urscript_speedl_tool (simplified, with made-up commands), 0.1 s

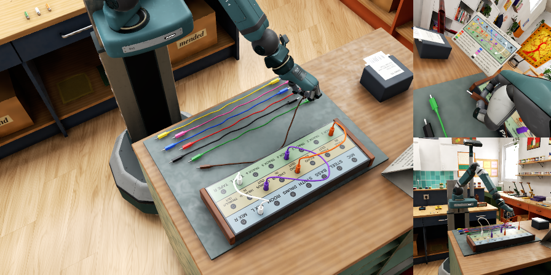R 228 1029 868, 13 99 4, 81 -8 -59, 0, tips 18 35 106, 18 57 108, 6 44 63. Base. Camera 1147, -6 81 58, 100 7 0

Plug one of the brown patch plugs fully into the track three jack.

speedl(in_tool([-0.145, -0.091, -0.091, -0.41, -0.89, -0.93]), a=5)
rq_move(255)
set_thumb([0.000, 0.000, 0.000])
set_index([0.000, 0.000, 0.000])
set_middle([0.000, 0.000, 0.000])
set_base([0.000, 0.000, 0.00])
